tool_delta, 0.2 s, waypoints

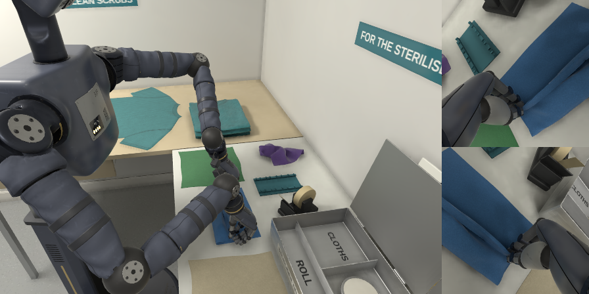R 33 740 608, -33 94 -10, 89 34 29, 0, tips 15 40 126, 21 51 126, 3 48 126, -12 47 122, -28 49 110. L -3 741 817, -34 94 -1, -94 -34 -2, 0, tips 14 -39 125, 21 -51 126, 4 -49 125, -13 -47 122, -27 -49 109. Base. Camera 1611, -1 56 83, 100 1 0

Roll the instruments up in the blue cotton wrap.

R500500500t501515495i499491497m501496499r500500500l500500500 L500500500500500500500t501487496i499508497m500503499r500500500l499499501 B500500500
